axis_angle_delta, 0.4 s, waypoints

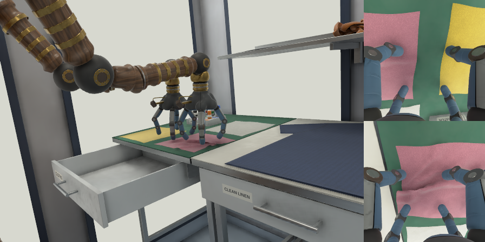R 708 -112 836, 0 7 -100, 71 70 5, 112, tips 0 -67 179, 65 0 179, 0 65 179, -65 0 179. L 721 85 832, 0 10 -99, -71 70 7, 129, tips 0 75 179, 74 0 179, 0 -74 179, -74 0 179. Base. Camera 1 -883 1083, 61 77 -17, 77 -63 -11

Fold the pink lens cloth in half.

right position: 0.0 -0.8 -0.4; rotation: -1.00 0.01 0.02 2.6; gripper: 10.6; thumb: 0.0 0.3 0.0; index: -0.4 0.0 0.0; middle: 0.0 -0.4 0.0; ring: 0.4 0.0 0.0
left position: 0.0 0.0 0.0; gripper: 13.0; thumb: 0.0 0.0 0.0; index: 0.0 0.0 0.0; middle: 0.0 0.0 0.0; ring: 0.0 0.0 0.0
base: 0.0 0.0 0.0
